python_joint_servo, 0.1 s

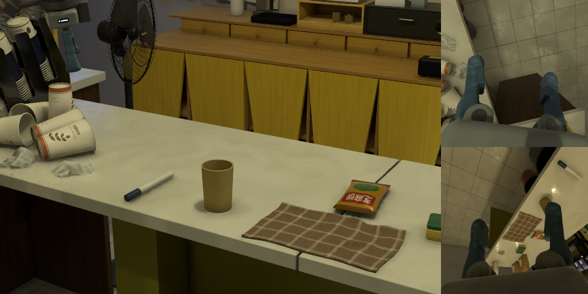R joints 163 -4 -71 94 -71 -62 -133, 292 -426 393, 16 -1 -99, 72 69 11, 72. L joints 157 13 53 88 26 -77 85, 330 19 407, -15 -35 -92, -89 45 -3, 72. Torso joints 665. Camera -634 -1315 685, 79 50 -35, 53 -85 -1
right.servo_j([2.838, -0.067, -1.247, 1.635, -1.247, -1.083, -2.326])
right.gripper.move(0.072)
left.servo_j([2.740, 0.234, 0.927, 1.535, 0.451, -1.341, 1.477])
left.gripper.move(0.072)
torso.move(0.665)

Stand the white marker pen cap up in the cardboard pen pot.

pass
